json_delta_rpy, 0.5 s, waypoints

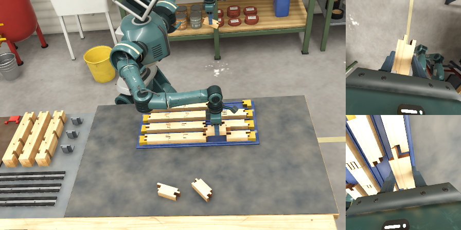R 545 -323 74, 1 0 -100, 38 -93 0, 43. L 221 448 158, 0 0 -100, 25 -97 0, 43. Base. Camera 1028 -1459 1332, -39 62 -68, 90 43 -12

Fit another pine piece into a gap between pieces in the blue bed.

{"right": {"position": {"x": 0.4, "y": -2.5, "z": -9.4}, "rotation": {"roll": 0.0, "pitch": -0.1, "yaw": 0.1}, "grip": 0.31}, "left": {"position": {"x": 0.1, "y": -0.2, "z": 0.4}, "grip": 0.31}, "base": {"forward": 0.1, "left": 0.2, "turn_left": 0.0}}
